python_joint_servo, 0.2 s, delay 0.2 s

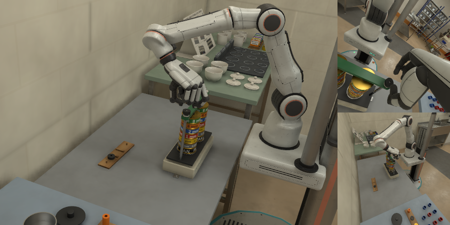R joints -24 20 90 -31 135 160, 417 221 1050, -6 -1 -100, -99 10 6, 19, tips 18 38 153, 26 93 155, 9 63 94, -14 59 83, -31 58 76. Torso joints 493. Base. Camera 59 1488 1688, 29 -84 -45, -93 -37 9
arm.servo_j([-0.425, 0.343, 1.568, -0.537, 2.351, 2.788])
arm.gripper.move(0.019)
arm.move_thumb(0.018, 0.038, 0.153)
arm.move_index(0.026, 0.093, 0.155)
arm.move_middle(0.009, 0.063, 0.094)
arm.move_ring(-0.014, 0.059, 0.083)
arm.move_little(-0.031, 0.058, 0.076)
torso.move(0.493)
base.move(0.000, 0.000, 0.000)

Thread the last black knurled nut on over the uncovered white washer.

arm.servo_j([-0.407, 0.422, 1.390, -1.098, 2.742, 2.104])
arm.gripper.move(0.021)
arm.move_thumb(0.023, 0.037, 0.154)
arm.move_index(0.024, 0.095, 0.156)
arm.move_middle(0.009, 0.062, 0.105)
arm.move_ring(-0.014, 0.058, 0.092)
arm.move_little(-0.030, 0.056, 0.082)
